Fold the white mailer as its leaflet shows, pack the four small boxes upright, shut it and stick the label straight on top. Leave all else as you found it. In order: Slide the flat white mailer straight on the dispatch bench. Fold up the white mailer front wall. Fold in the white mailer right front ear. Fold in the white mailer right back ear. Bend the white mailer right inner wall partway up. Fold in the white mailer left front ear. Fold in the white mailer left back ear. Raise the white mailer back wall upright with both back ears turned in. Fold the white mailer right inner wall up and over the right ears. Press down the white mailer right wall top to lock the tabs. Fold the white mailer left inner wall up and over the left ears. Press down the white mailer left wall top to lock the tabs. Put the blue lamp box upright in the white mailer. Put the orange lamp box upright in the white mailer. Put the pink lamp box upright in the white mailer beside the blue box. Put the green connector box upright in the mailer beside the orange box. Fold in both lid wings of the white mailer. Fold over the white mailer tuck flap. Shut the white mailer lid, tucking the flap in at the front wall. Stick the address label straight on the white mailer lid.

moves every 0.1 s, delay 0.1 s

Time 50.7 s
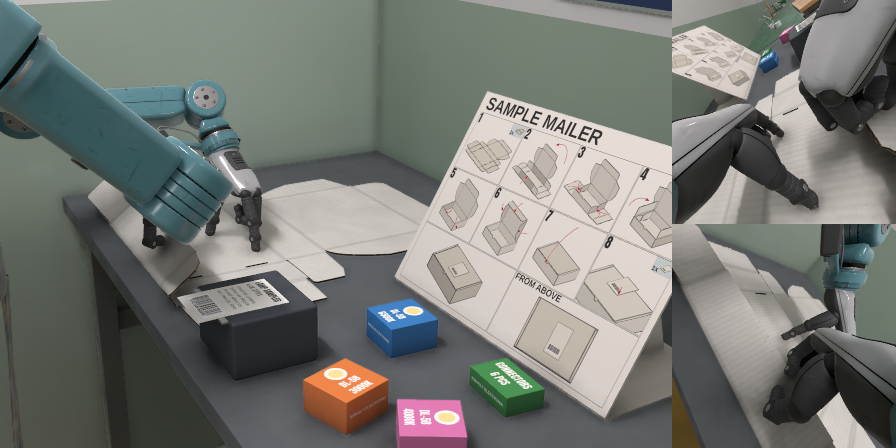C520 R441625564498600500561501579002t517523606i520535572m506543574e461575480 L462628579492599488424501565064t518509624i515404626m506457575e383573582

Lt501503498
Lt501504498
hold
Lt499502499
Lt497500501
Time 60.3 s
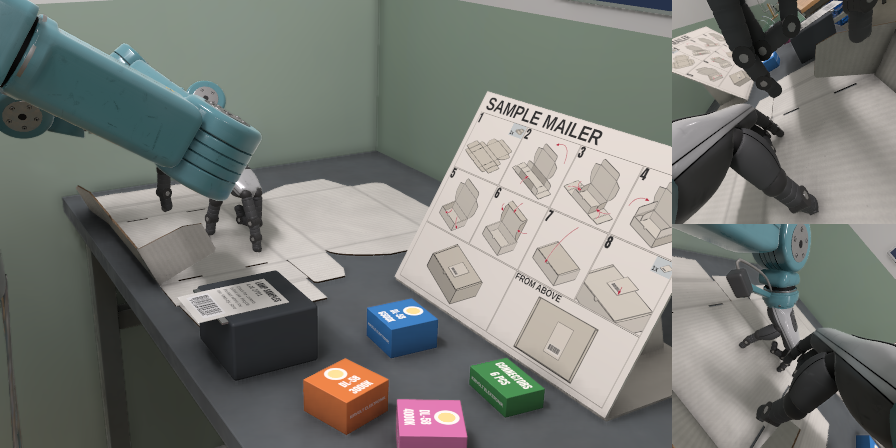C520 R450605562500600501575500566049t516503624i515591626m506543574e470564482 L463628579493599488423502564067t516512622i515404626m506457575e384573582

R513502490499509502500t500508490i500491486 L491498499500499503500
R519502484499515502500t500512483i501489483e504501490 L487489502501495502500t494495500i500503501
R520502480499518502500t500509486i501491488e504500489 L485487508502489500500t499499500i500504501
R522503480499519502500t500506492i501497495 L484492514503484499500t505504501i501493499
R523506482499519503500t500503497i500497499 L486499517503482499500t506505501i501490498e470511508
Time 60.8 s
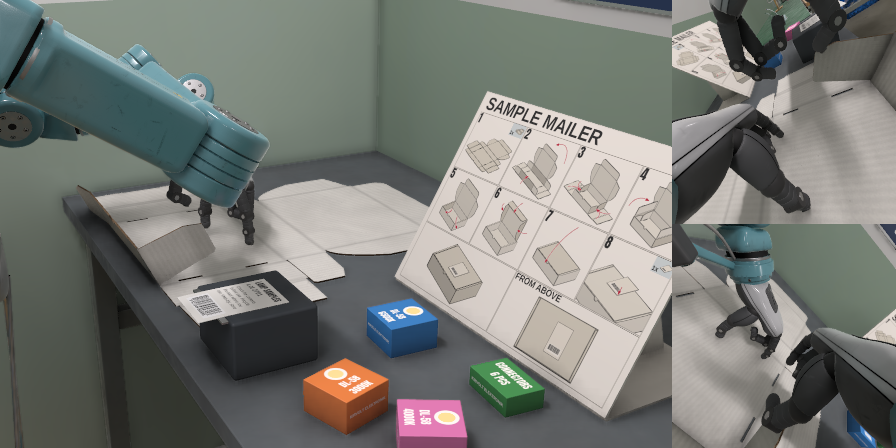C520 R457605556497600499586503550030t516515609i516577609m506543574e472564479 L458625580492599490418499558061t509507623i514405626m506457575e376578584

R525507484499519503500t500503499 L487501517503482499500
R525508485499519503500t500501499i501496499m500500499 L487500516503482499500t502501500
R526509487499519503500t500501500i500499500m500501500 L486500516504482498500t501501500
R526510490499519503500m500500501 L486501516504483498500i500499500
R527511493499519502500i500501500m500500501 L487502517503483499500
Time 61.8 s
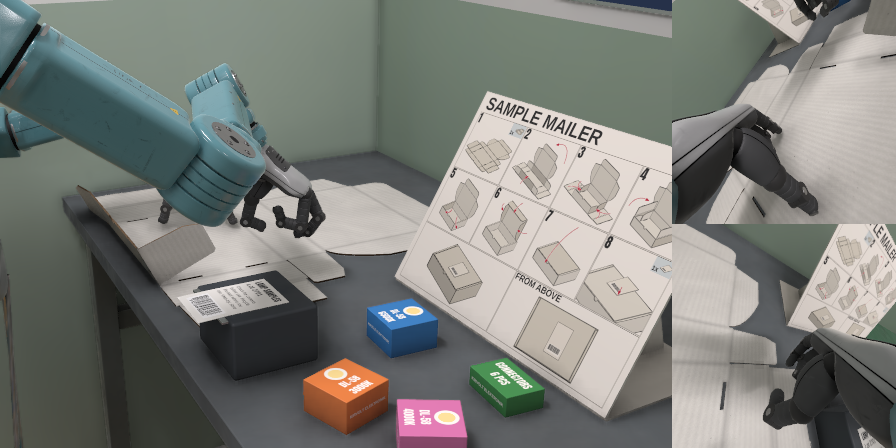C520 R485615545486599503597514482025t516519607i517574608m506544575e471567475 L445628597500600499400500501071t515512623i515396624m506457575e352588583

R527523500500517502500 L497521501
R522531502501513502500 L496521501t501496502i500497499
R514529502500509501500 L496521501499500502500t501495502
R506516501 Lt500494502i499496498
Lt501493502i499495498
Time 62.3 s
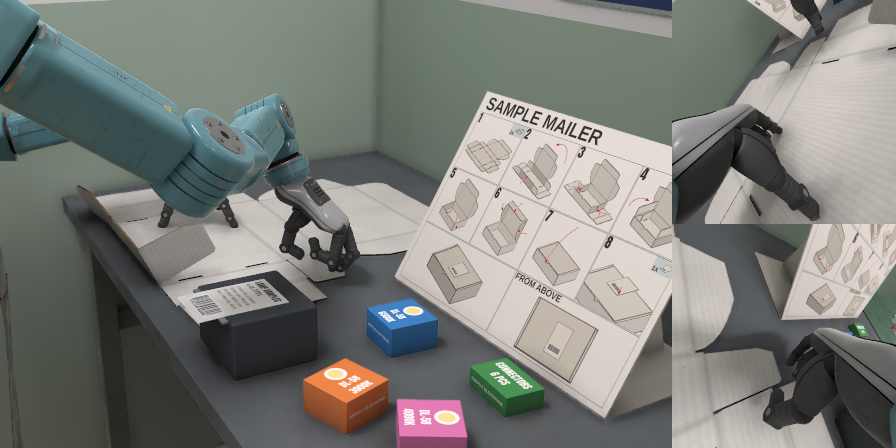C520 R496627545484598507588518457025t516519607i517574608m506544575e467568481 L446629597502600500400502499074t515516622i516397625m506457575e352588582

hold
Lt501492503i499494498
Lt501491503
R501501502500500500500 Lt501490503
Lt501490503i499495498
R501501502 Lt501490503i499495498
Lt501489503
R501501502
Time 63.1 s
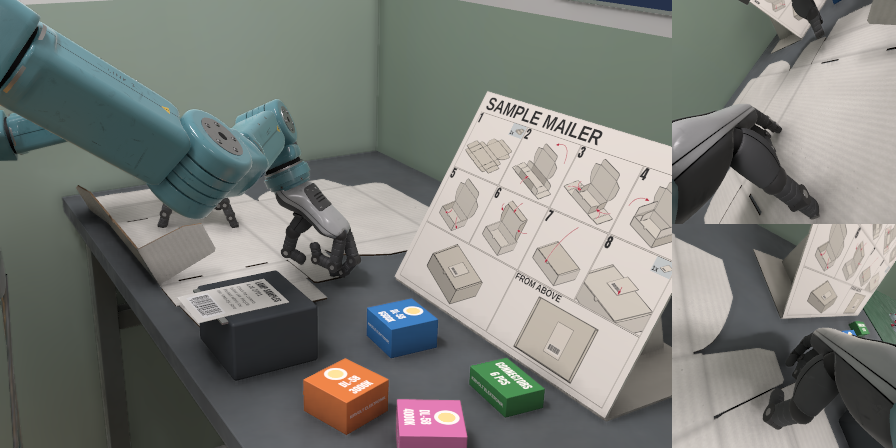C520 R496628545484598508588517456025t516519607i517574608m506544575e467568482 L445629597501600500400501499074t515515622i516395624m506457575e352588583

Lt501488504
R501502502 Li498495498
R502507503
R502512503 Lt501487504
R502511502
R501507503
R498504507 Lt501487504
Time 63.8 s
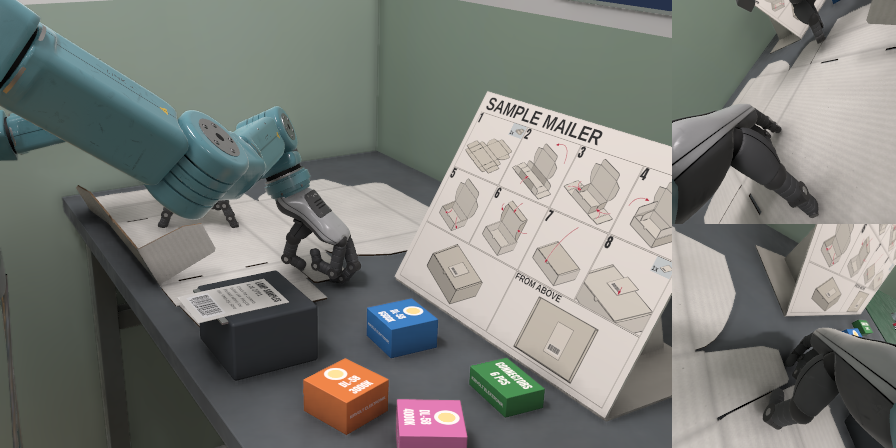C520 R496631545484598508588517456025t516519607i517574608m506544575e466569483 L445629597501600500400501499073t515514622i515394624m506457575e352588583

R496502512
R497499510500499501500 Li499496498
R498494508502499503500 Lt502487504
R498487509503499504500i501496500
R497481510503499505500i501494499 Lt502486504
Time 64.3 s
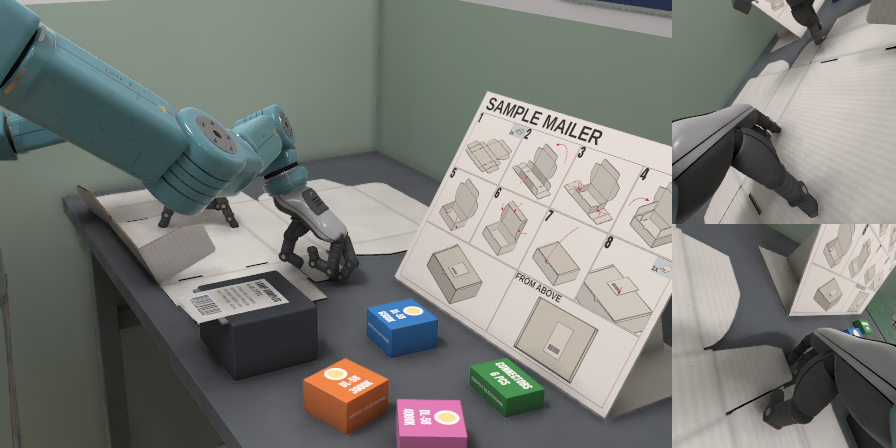C520 R495630547483598508588518456027t516519607i516579608m506544575e465568484 L445629597500600500400500499073t515513622i515395624m506457575e352588583

R496476514503499506500i501492499e507490503
R494473518503499507500i502490498e506488507 Lt502485504
R490473523503498506500i502488497e502488513
R486477529i502487497e497488519 Li500495498
R482487534501496501500i502487498e491489525
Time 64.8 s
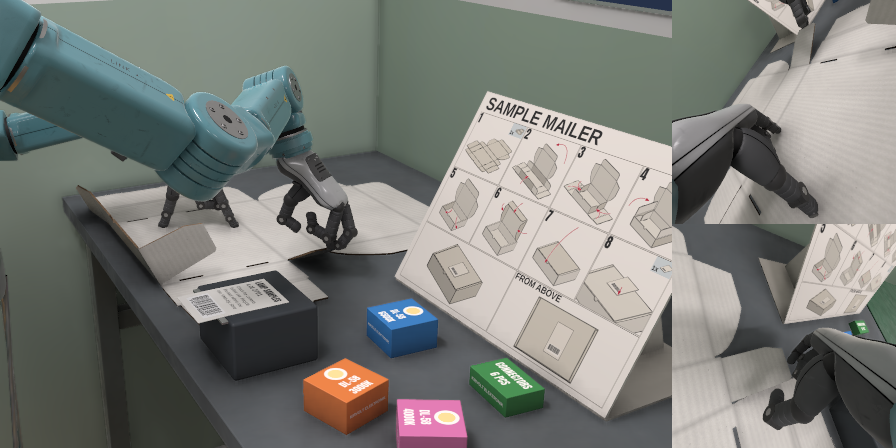C520 R494617551476596512585527456028t516519607i516580608m506544575e468563486 L445629597500600500400500499073t515514623i515395624m506457575e352588583

R479497536500493500500 Lt503485504
R480506530499490500500 Lt503484504
R483512522498488500500i499500504
R490505519499488499500i499503503
R491503518500488499500i499505503
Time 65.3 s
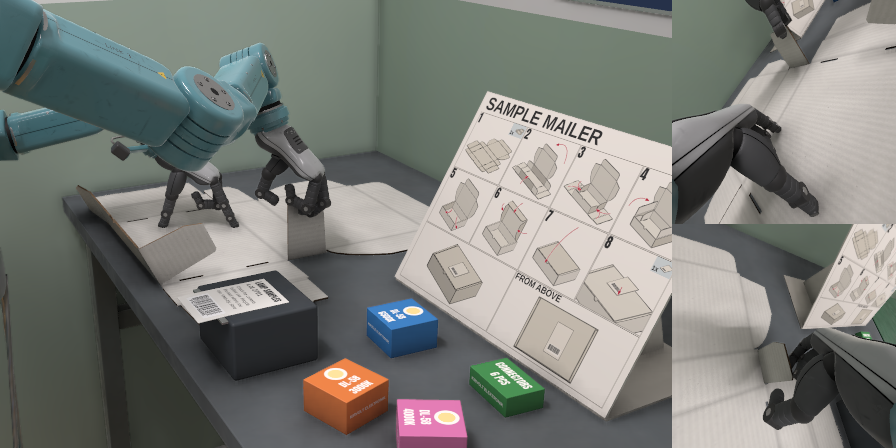C520 R485613565476597509591525467021t516519607i518567606m506544575e463559497 L445629597500600500400500499073t516513623i516394623m506457575e353588583

R491505518500488500500i499506502e496494509 Li500497499
R491509517500488500500i499505501e497492509 Lt502484504
R491510518500488500500e496491510
R491511517500488500500i500502500e495492510
R493513515500488501500e495494509 Lt502483504i499498499
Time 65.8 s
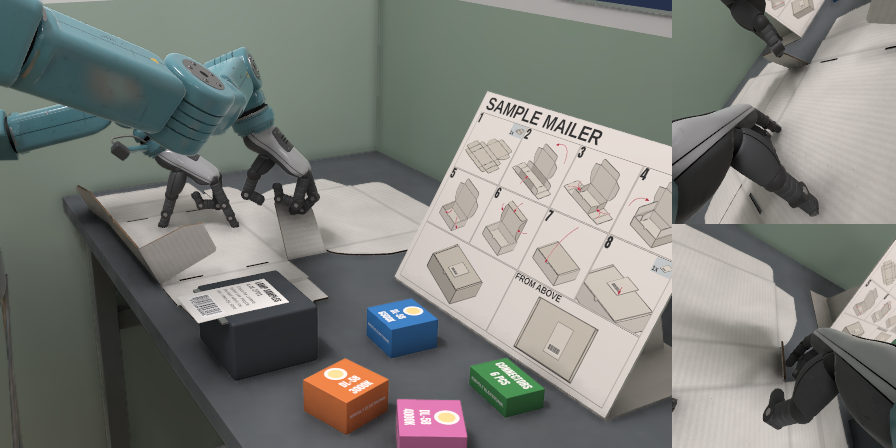C520 R479615573476597503596524487025t516519607i516574609m506544575e460556503 L445629597500600500400500499073t516513623i516393623m506457575e353588583

R495516513500489501500e494495507
R496517511500489500500i500500499e494497507
R496518511500490500500e492497507
R496522509500490500500 Lt501483504
R497524508500492500500 Li499499500
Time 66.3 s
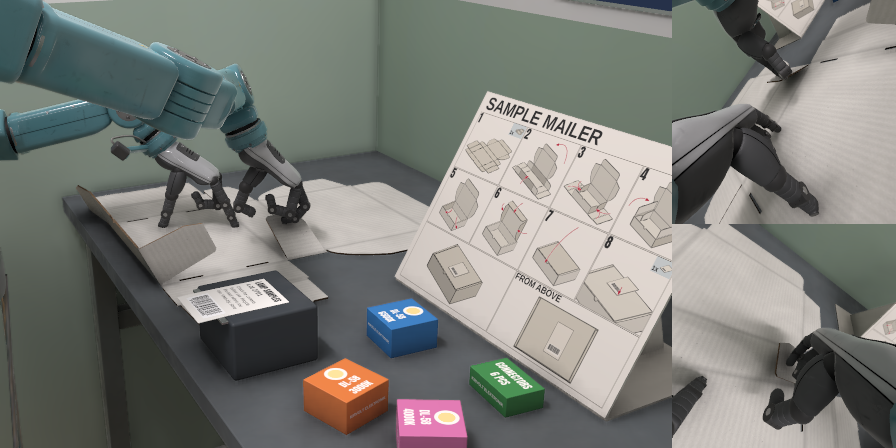C520 R475623579476597498597524507025t516519607i516575608m506544575e456553507 L445629597500600500400500499073t516513623i515393623m506457575e353588583

R499518505500495500500i500499500
R501507503500499500500 Li499500500
R502495498500505501500 Lt502483504
R504482493500511502500
R506472487500516501500i500501501 Lt502482505
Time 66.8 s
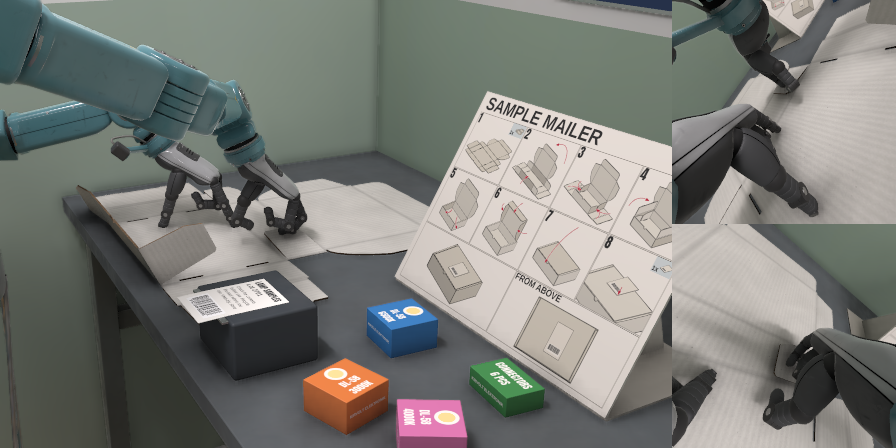C520 R474627580477597497596524512025t516519607i516574607m506544575e453554509 L445629597500600500400500499073t515513623i515394623m506457575e353588583

R504469484500518500500i500500501e525486487
R500471481499518499500e523486487
R497474478498518499500e519491486
R496478472498518499500e517497483 Lt502482504i500501500
R498482465496517499500e517499480
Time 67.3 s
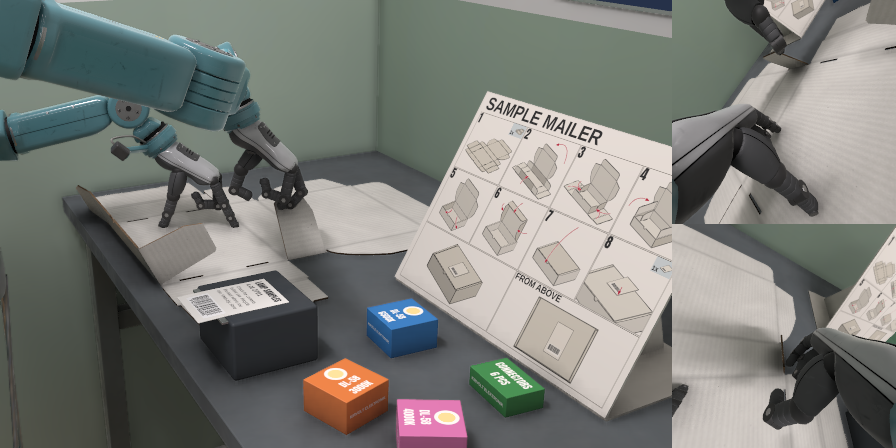C520 R475611571478597505596522482025t516519607i516574608m506544575e465550501 L445629597500600500400500499072t515513623i515394623m506457575e352588583

R502493458494513499500e519498476
R505503454493508500500e523492473
R508510451492505500500e524485472 Lt501481504
R510513450491503500500e521487471
R510514451491503500500e517490472 Li499502500
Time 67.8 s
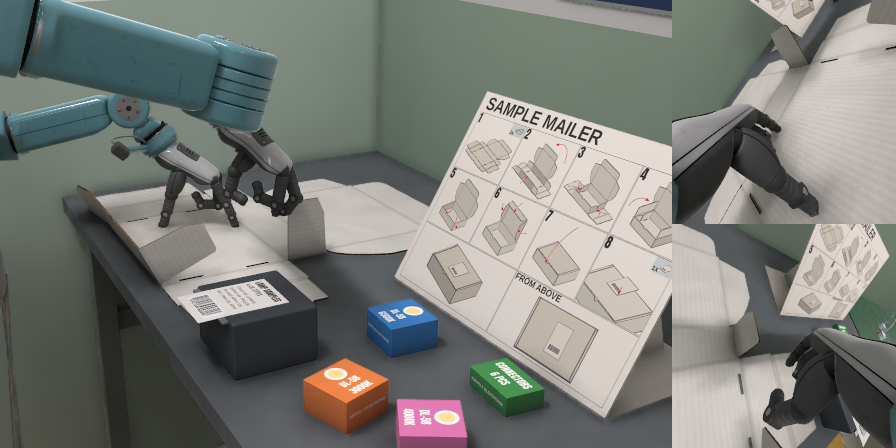C520 R476608548481598501591517461025t516519607i516574608m506544575e477546488 L445629597500600500400500499073t515513623i515393623m506457575e353588583

R510515452492503501500e514492472
R509522456492502501500e510499474 Lt501480505i499504501
R508530462493502501500 Li499506502
R505536475495501500500 Li500508503
R504536488 Li500510503
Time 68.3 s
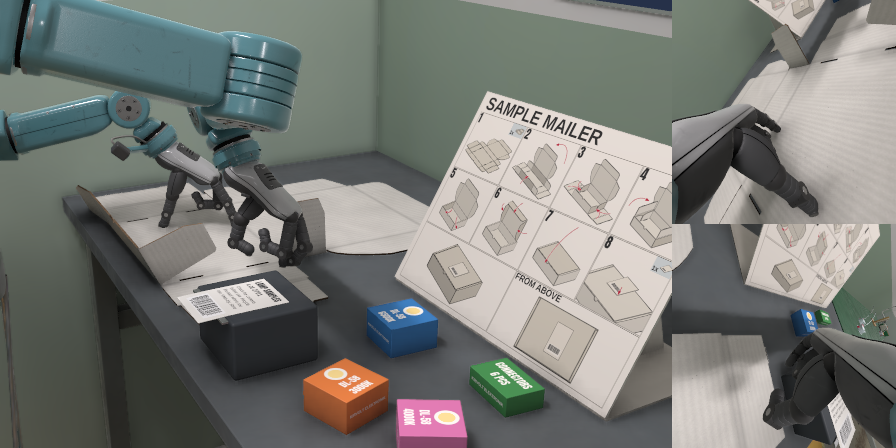C520 R480618523481598488589512455025t516519607i516574608m506544575e483545474 L445629597500600500400500499073t515513623i515393623m506457575e353588583

R502524496 Li500511503
Li500513503
R501502502 Li500514504
Li501515504
Li501515504
hold
Lt501479505i500515503
hold
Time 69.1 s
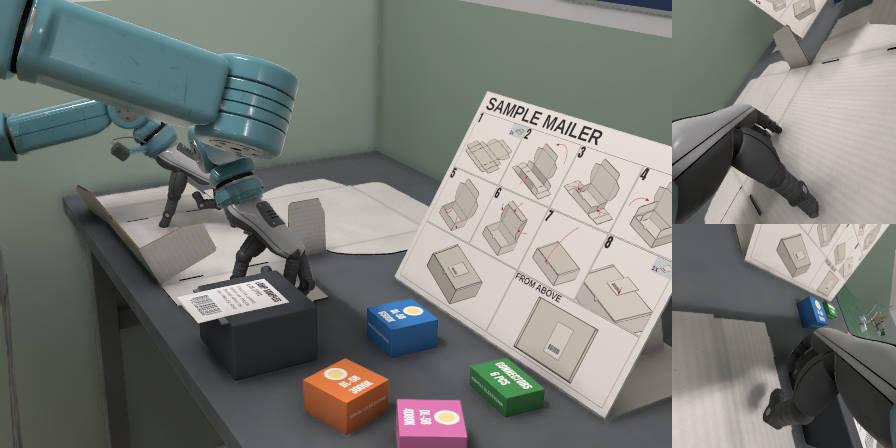C520 R481628519482597487589511455025t516519607i516574608m506544575e482550472 L446629597502600500400502499073t515514622i515396624m506457575e352588583

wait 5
Lt501478504
hold
Lt501477504
Lt501476505
Lt502476505
Lt502476505
Lt502475505
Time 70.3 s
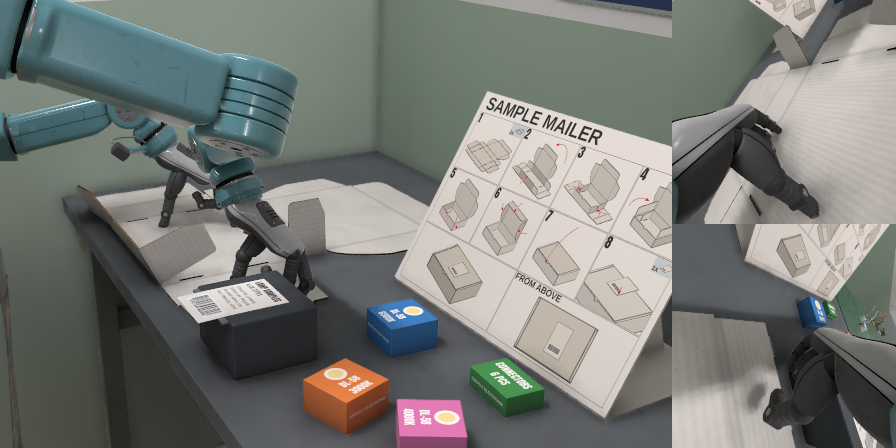C520 R480628519482597487589511455025t516519607i516574608m506544575e482550472 L446629597501600500400501499073t515514622i515396624m506457575e352588583

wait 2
R502507502 Lt502474505
R502514503
R502514503 Lt501475505
R501509502 Lt501477505
R499505506 Lt501478505
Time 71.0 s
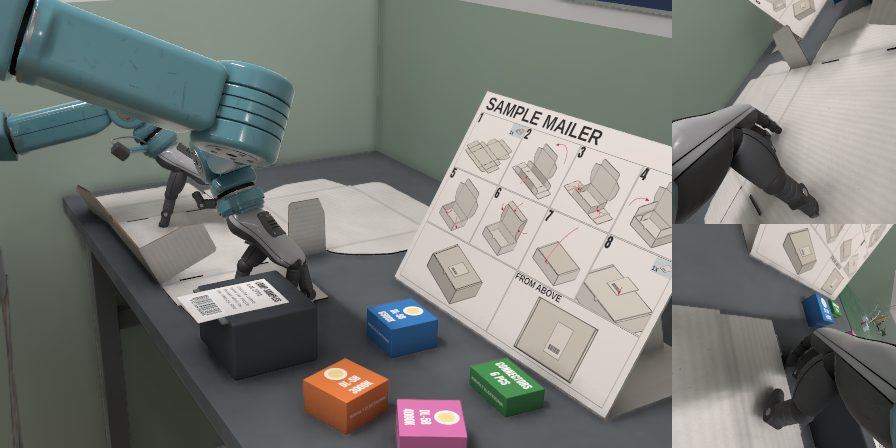C520 R481631520482597487589510455025t516519607i516574608m506544575e481552473 L446629597501600500400501499073t515514622i515396624m506457575e352588583

R496503511i500501500 Lt501479505
R496499510500500503500
R498494506502500505500 Lt501480505
R500487504504500508500e507489492 Li501514503
R500482505505500510500i500497500
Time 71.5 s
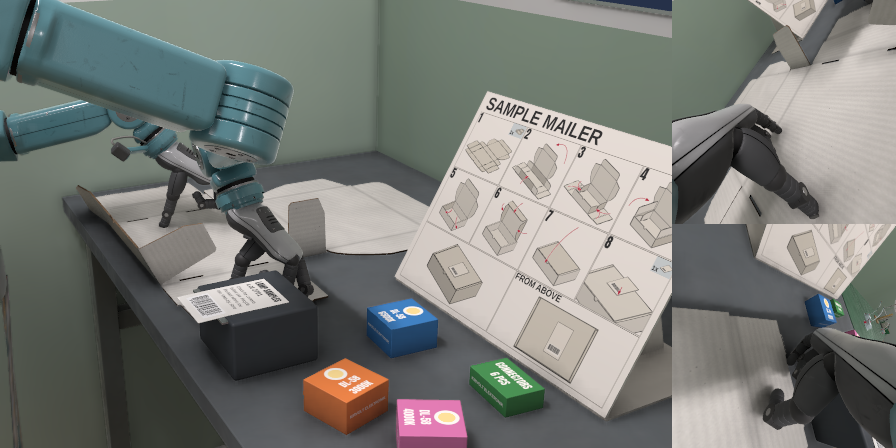C520 R479630522478597488588515455026t516519607i516577608m506544575e480552475 L446629597502600500400502499073t515515622i515396624m506457575e352588583

R499480507505499511500 Lt501479505
R499480508506499512500i501495499
R498481510507499513500i501494498
R497481511507500514500i501493498
R495482514506499513500i501493498 Lt501478505
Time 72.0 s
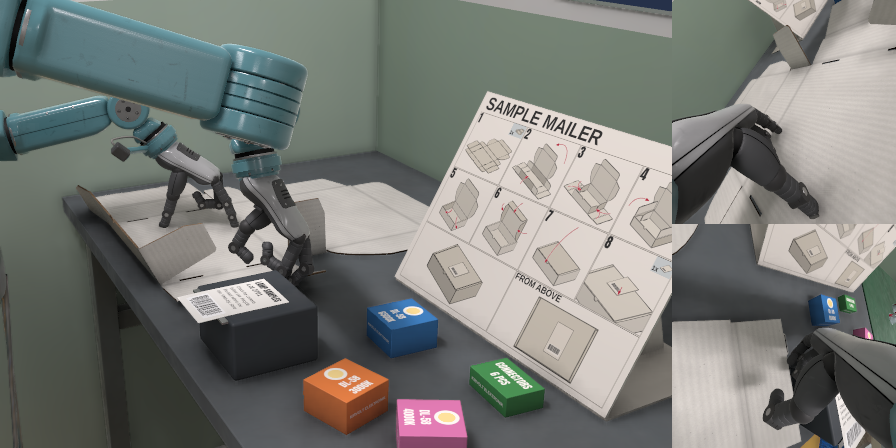C520 R478619525459591498583537457027t516519607i516577608m506544575e484546468 L446629597502600500400502499073t515515622i515396624m506457575e352588583

R493483517505499510500i501493498
R491485520503499504500i501492499
R489487522500499499500i501493499 Lt501477505
R487489523498499493500
R486491523497498489500e494492530
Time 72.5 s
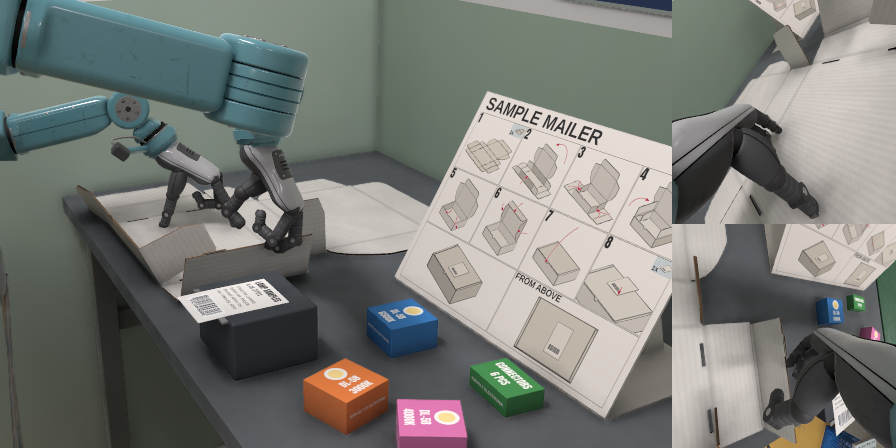C520 R474610533452588502580545459023t516519607i517571606m506544575e484544470 L446629597502600500400502498073t515514622i516396624m506457575e352588583

R486491524498496486500i500499500
R485490526500495486500i500500501
R483489529502494486500
R482490532503494488500i500501500
R481493534504494489500
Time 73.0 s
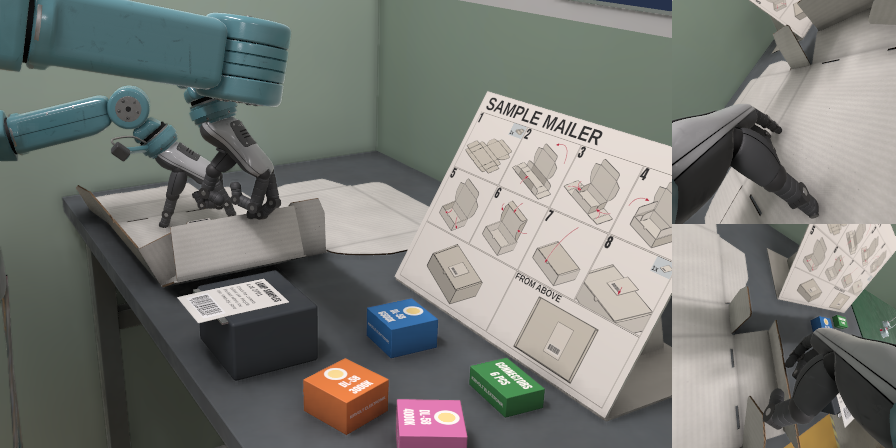C520 R466605545475597499591523466024t516519607i517572608m506544575e480540486 L446629597501600500400501498073t515514622i516396624m506457575e352588583

R481498534504494491500 Li500514503
R483504532503494493500e480498529
R485508530501494494500i500500501
R490502519500492494500
R496494506500490494500 Lt501478505
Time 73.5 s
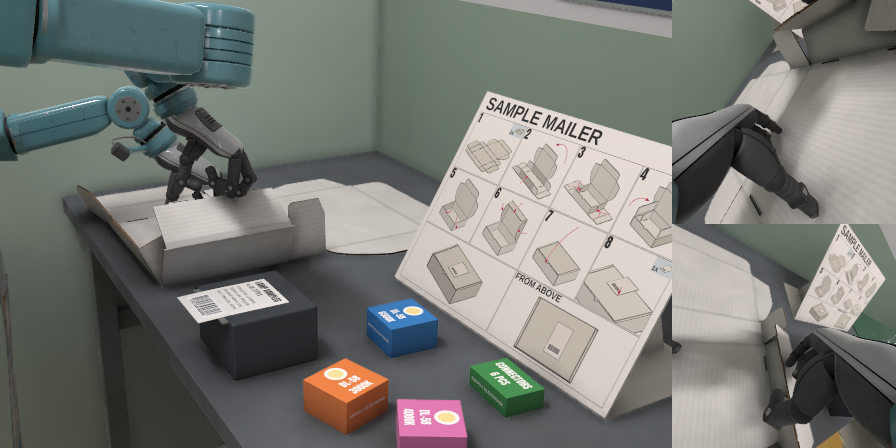C520 R457605561490599502597511477024t516519607i516573608m506544575e469539501 L446629597501600500400501499073t515514622i515396624m506457575e352588583

R500487497500489493500i500501500
R501485495499488493500
R501485496499488493500i500500499
R501487496499490494500
R501492498499494496500
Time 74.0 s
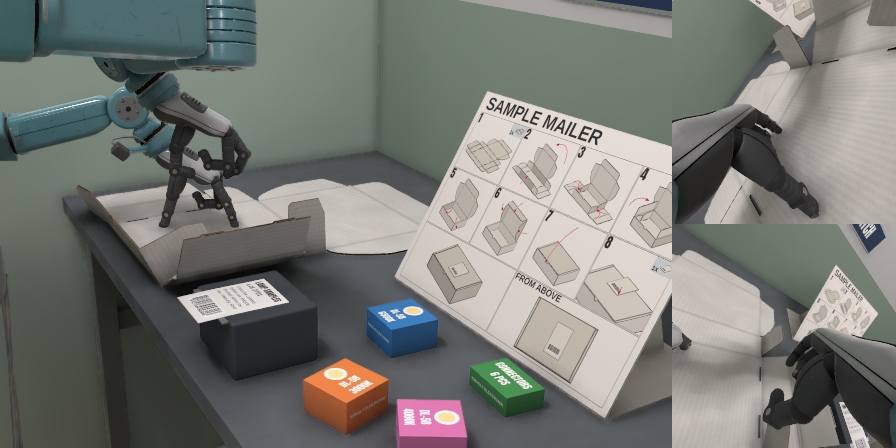C520 R457597559502600501600498498025t516519607i516574608m506544575e471535501 L446629597501600500400501499073t515514622i515396624m506457575e352588583

hold
R502501502
hold
hold
hold
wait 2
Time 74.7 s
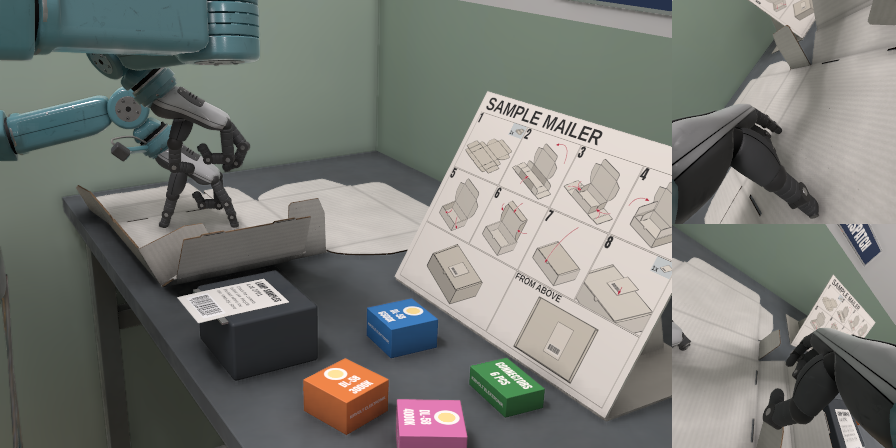C520 R457596558505600500600495501025t516519607i516574607m506544575e471533501 L446629597501600500400501499073t515514622i515396624m506457575e352588583

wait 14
R501503505499493500500t499495502i499506502 L493508502500495502500t500487503i500515503
R501505508499487501500t499490509i499511510 L490495504500490502500t500486502i500512502
R501505510500483501500t500487515i499515518e505494495 L488483507500486500500i500510501
R500505510500482501500t498485514i500513514e505493494 L486474507500484499500t500496500i499505500
R500506509500481502500t499482508i500515506e505495494 L482474509500484498500t500496500i500502500
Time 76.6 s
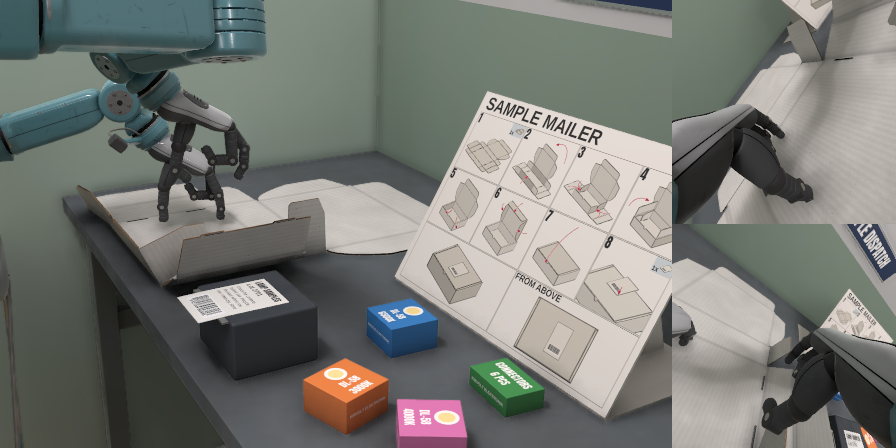C520 R457597562504600500598496520044t515507619i515590623m506544575e473532500 L442624599500600500401500483054t515501625i516407626m506457575e350589581

R500507509500481502500t502485502i500513500 L479480511501484498500t500494501i500506501m500500499
R500509509500481501500t501491499i500510498 L477485512501484498500t501483500i501517500m500500497
R500509508500481501500t500494499 L477487512501483498500t501500500i500500499m500499500
R500510508499481501500 L476488512501483498500t500492500i500507500m500500499
R500512507499481501500 L475488512501484498500t499507499i499491499m500500501
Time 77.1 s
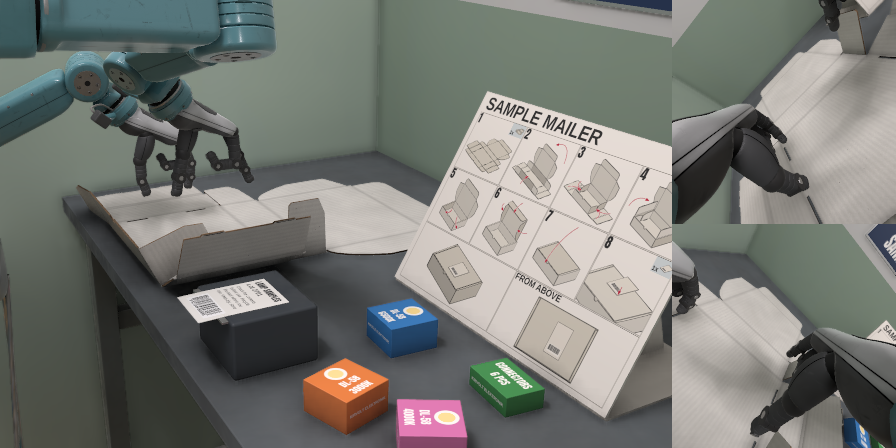C520 R457601566501600500585499553071t515488623i515606624m506544575e475530496 L430614605504600502411505454041t516492625i516416626m506456573e341591578

R500514507500482501500 L472489512501484498500
R500516506500482502500e504503493 L468489512502484498500
R500520504500481501500e504504493 L463491512502484498500t500503500i500497500
R499524503501481500500e503508493 L459493513502485498500
R499531502501481500500 L455497511502487498500
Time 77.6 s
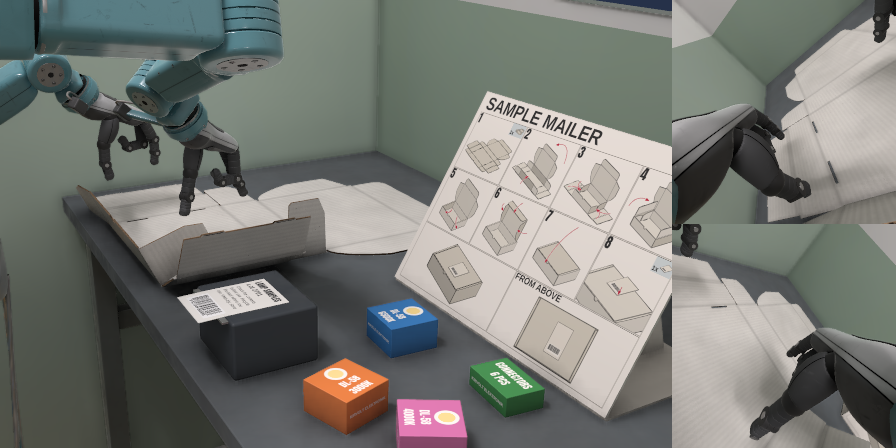C520 R457610569500600500562500579072t515487623i515606624m506544575e477532493 L413608611508599507429510431049t515497624i515409625m506457574e330593573

R499536501500483501500 L455501509503490498500
R500539501500489500500 L461512508503492499500
R500539501500495500500 L470524508502493499500
R499532500e492528497 L485534507
R499521500 L501535506
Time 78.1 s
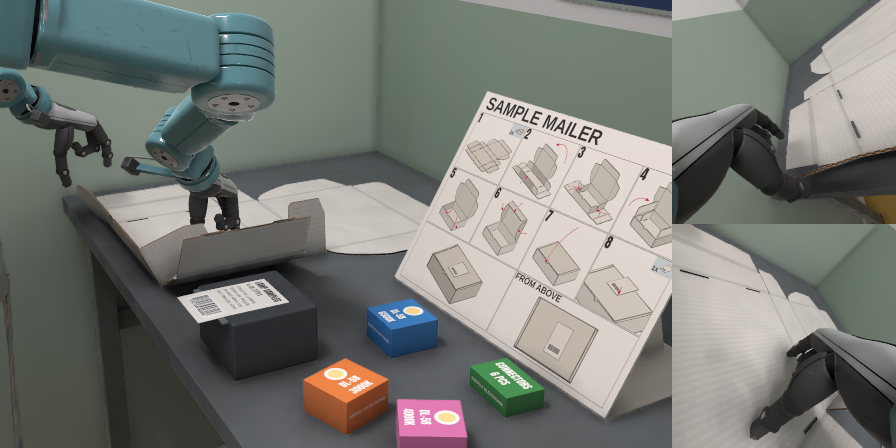C520 R457628570500600500544500590073t515487623i515606623m506544575e476543491 L393614616510599512441515420049t515497625i515409625m506457574e312590563

R500517498 L520522512500503501500
R500517497t502503501i502500500 L534506519499506501500
Rt503504502i503501500 L541495516497510502500
Rt504505502 L542492507497514503500
Rt504506502i504501500 L544494497497516504500
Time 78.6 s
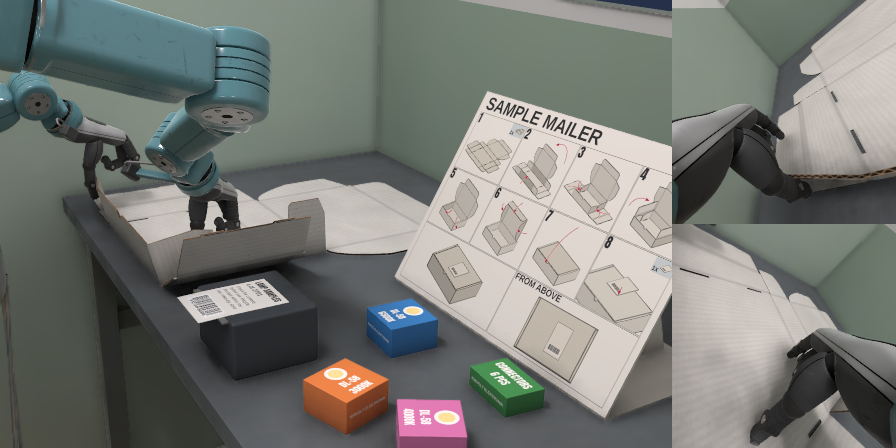C520 R457629571500600501544499590075t513484622i513605624m506544575e475546491 L407619622508599509433512427049t514497624i515409625m506457574e320591570

Rt504507502 L545496489497517504500t501500500
Rt504507503i504501500 L543500479496517504500
Rt505508503i504501500 L538503471497517504500t502500500
Rt506508503i504501500 L530506465497516504500t502499500
Rt504509503 L522509461497516503500
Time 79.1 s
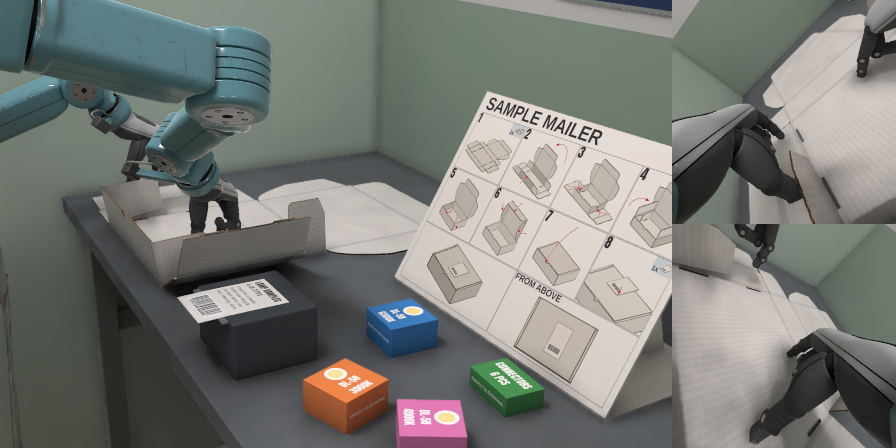C520 R457629571500600501544499590075t514485622i514606623m506544575e475546490 L428619612503600502413503451050t515498624i515409625m506457574e337590580

Rt504510503i504501500 L512510460498516502500
Rt504510503i504500500 L503510461499515501500
L495510465500513500500
Rt504511503 L491511471500511500500
Ri504497501 L488510479499508500500
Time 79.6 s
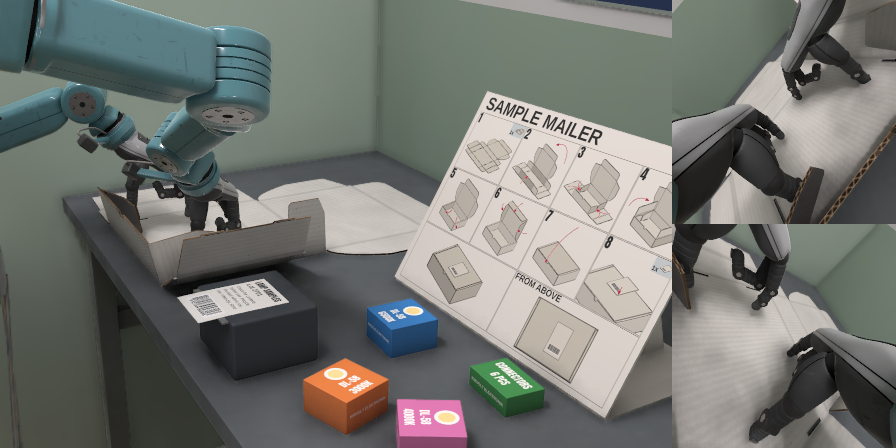C520 R457629570500600501544499590075t515485622i515606623m506544575e475546490 L430623591500600500403500475049t515497624i515409625m506457574e338591578

Rt505512504i504495502 L490506486
Rt505513504i504493503 L497491500499497500500
Ri504490504 L506474512499491501500t505507500
Rt504514504i503489503 L510466518500488500500t504507499
Rt504514504i503488503 L508470517500489500500t501503500
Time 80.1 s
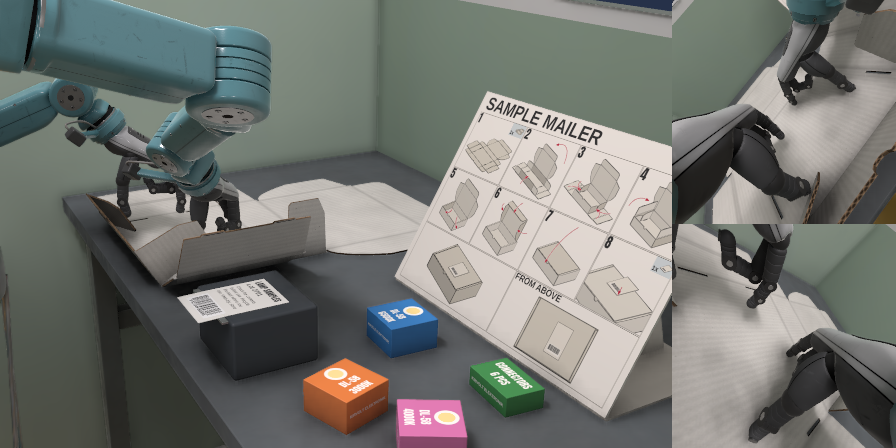C520 R457628571500600501544499590074t515485622i516605624m506544575e475546490 L429617589500600500404500473048t516496624i515409625m506457574e336592577

Rt504515504i503487503 L505473516500489500500t499500500
Rt504516505i503486504 L505475515500490500500
Ri503485504 L504484510
Rt504517505 L502495505500498501500
Rt504518505 L501501502
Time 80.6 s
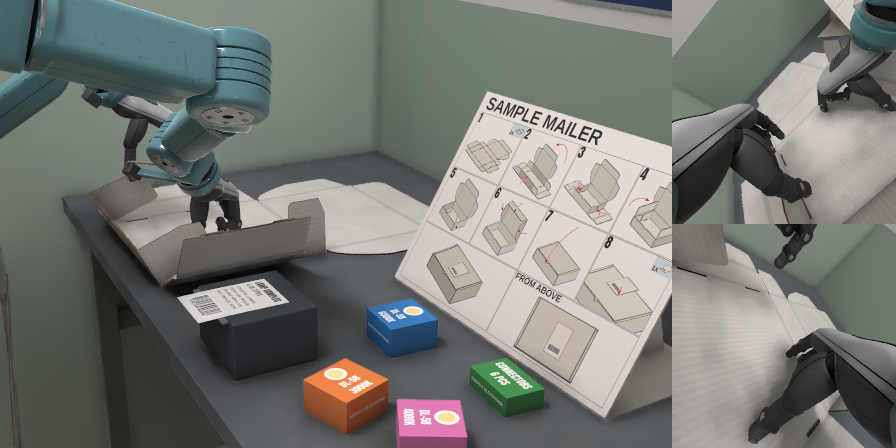C520 R457628571501600502544498590074t515485622i516604624m506544575e475546490 L431605595501600500409500459049t515497624i515409625m506457574e345590580

Rt504519505
hold
Rt504520505
L502502502
Rt504521505 L502503502
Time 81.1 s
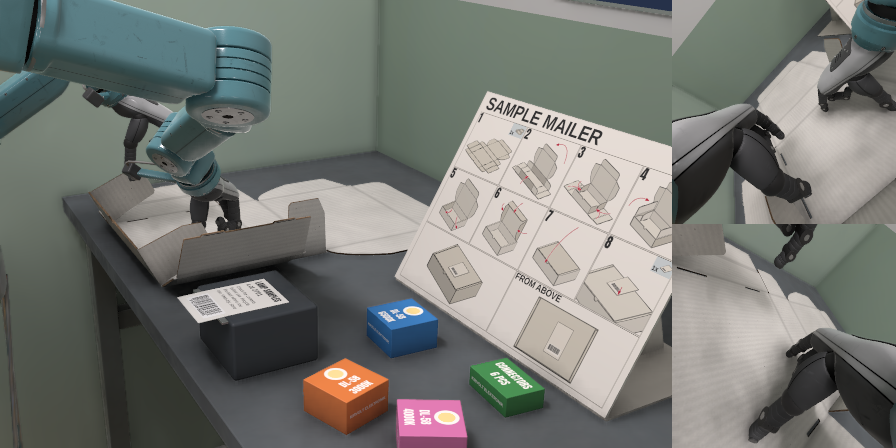C520 R457628571501600501544499590074t515485622i516605624m506544575e475546490 L431605595500600500409500459049t515497624i515409625m506457574e345590580

hold
hold
Rt503522505
Ri502485503
hold
hold
hold
Ri503485504
hold
hold
Rt504521505
hold
hold
hold
hold
hold
hold
hold
hold
hold
hold
hold
Rt505522505
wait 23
Rt505521505
hold
L501501504499499500500t500499499i500503496
L499501516499494501500t500495494i500509487
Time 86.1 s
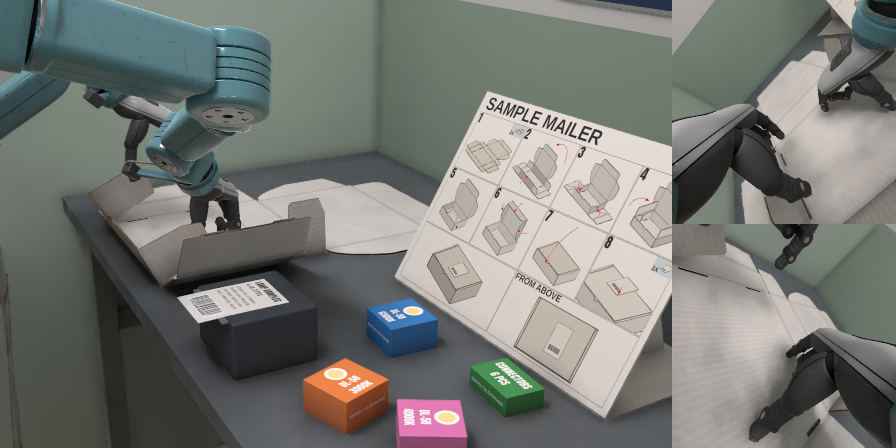C520 R457628571500600501544499590073t515486622i515604624m506544575e475546490 L431606596500600500409500459049t515497624i515410625m506457574e345590580

L497502528498488502500t500489486i501512483
L497503536498484503500t500489484i501510487
Rt504521505 L499504538498481503500t501490488i501503494
L502506538498481503500t500496495i500503499
L505508536497481503500t500497498i500502500
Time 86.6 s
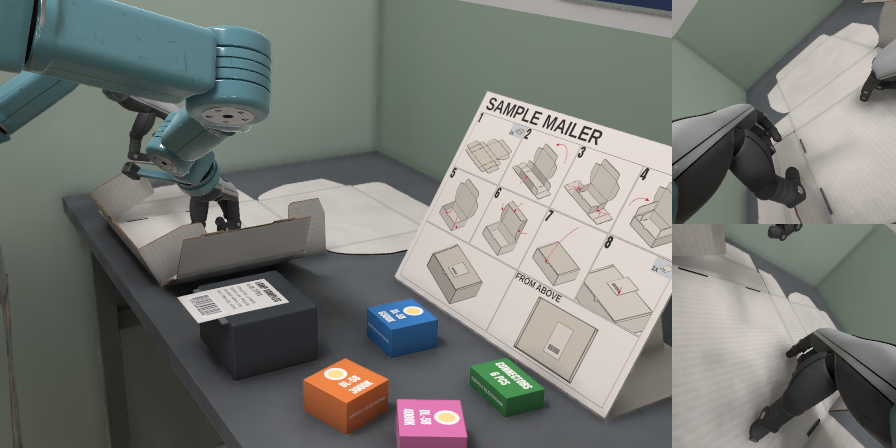C520 R457628571500600501544499590073t515486622i515604624m506544575e475546490 L429606611497600496423495437027t516482607i516424607m506457574e348589582

L507510534497481502500i500501500
L509511531498481502500t501495499i501504499m500500498
L512513530498481502500t500499500i500501500m500500501
L515514529498481502500t500501500m500500501
L516515527498481502500i500498500
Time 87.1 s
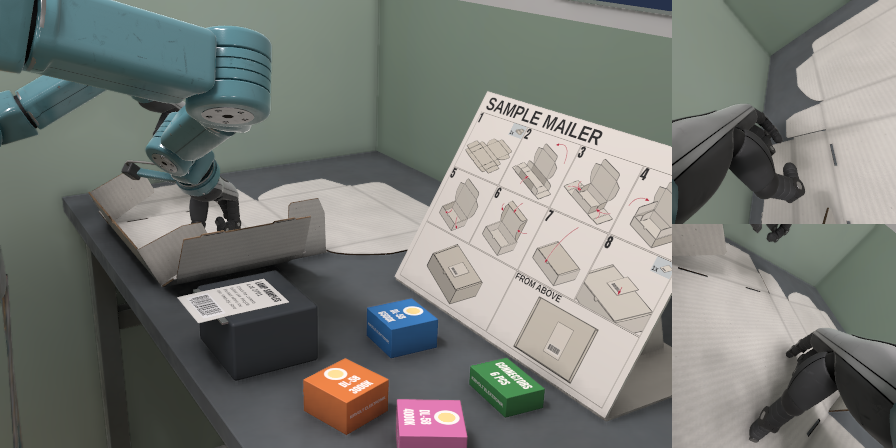C520 R457628571500600501544499590073t515486622i515604624m506544575e475546490 L433612627495599489450488414022t516479606i517427607m506457574e359585584

L517516526498481501500t500501500i500499500e524484510
L518518526498481501500e523480514
L517520526498481501500e524477514
L514527521498484501500e524480507
R498516497 L510533516499489501500e521484501
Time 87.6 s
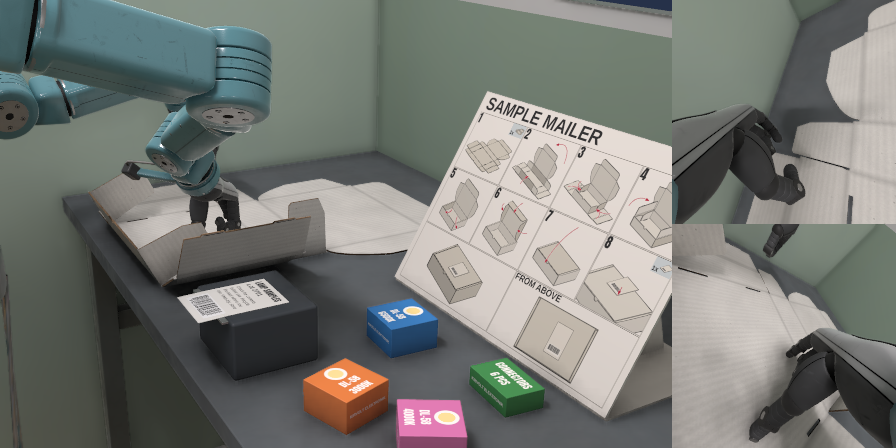C520 R457628571500600501544499590073t515486622i515604624m506544575e475546490 L441621640497599483482483403024t516480606i517426607m506457574e373576589

R498511497 L506530508500495500500
R499504497t504520505 L503522503
R499497498t504519504 L501513500500500500500
R499492499 L501507499
R502493495t502509501 L503503495
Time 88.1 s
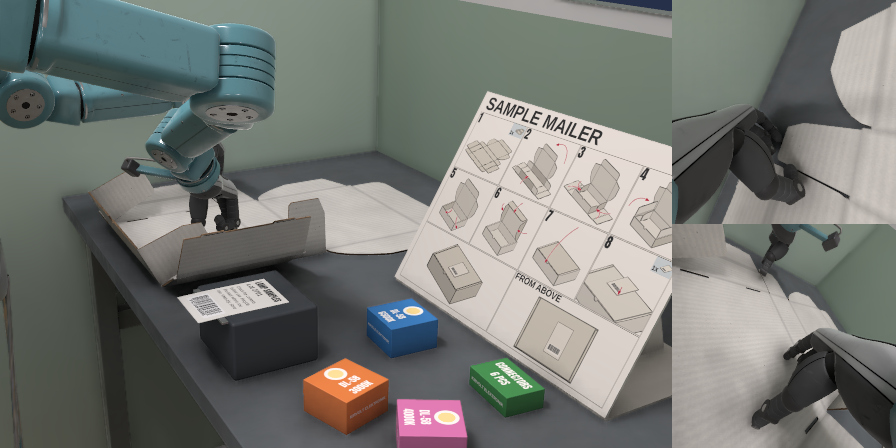C520 R457627570500600500544500590055t518500626i518594627m506544575e476545490 L443632643498598482489482402024t516480606i517426607m506457574e379571589

R505497491t499494499i498507499 L505502489
R506501489t497485497i497513497 L507502485
R506502489t497485497i498512497 L508502484i500500501
R505502489i499507498 L508502484
R505503490 L506502487
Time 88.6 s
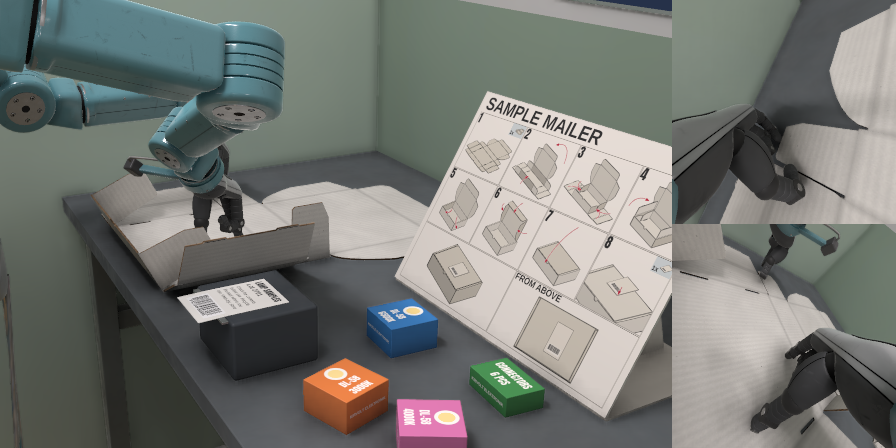C520 R459626565500600500544500590067t516491624i516602625m506544575e479544486 L447632638498598483489483402025t516480606i516425608m506457574e380572587

R504509494e500503498 L502503494i500501500
R502516498e497507501 L498503501
R500516500e496509502 Li500502500
R500517498t500501500e496510501
R500518498i501503499
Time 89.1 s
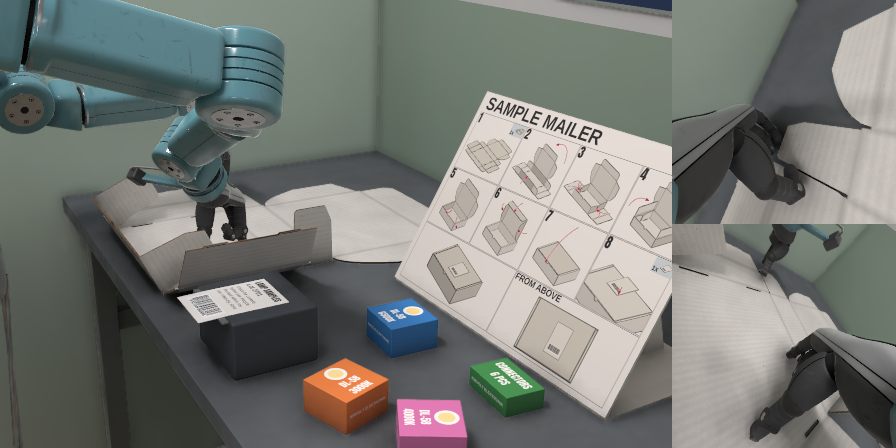C520 R460628564500600501544499590073t514486622i514603624m506544575e479545484 L447632636498598483489483402024t516480606i516426608m506457574e381573586

Rt501503501
Ri502505499
Rt502505502
Ri503506498 Li500499500
Rt503506502
Ri504506498
